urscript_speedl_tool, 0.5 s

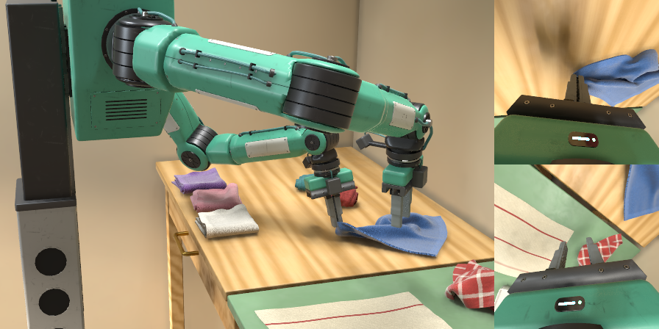R 312 538 1373, 4 99 11, 50 -12 86, 39. L 219 658 1645, 21 97 -13, 96 -17 23, 3. Base. Camera 846, 0 30 95, 100 0 0

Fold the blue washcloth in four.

speedl(in_tool([0.000, 0.000, 0.000, 0.00, 0.00, 0.00]), a=5) # right
rq_move(165) # right
speedl(in_tool([0.002, -0.085, -0.012, -0.07, 0.07, -0.19]), a=5) # left
rq_move(248) # left
set_base([0.000, 0.000, 0.000])
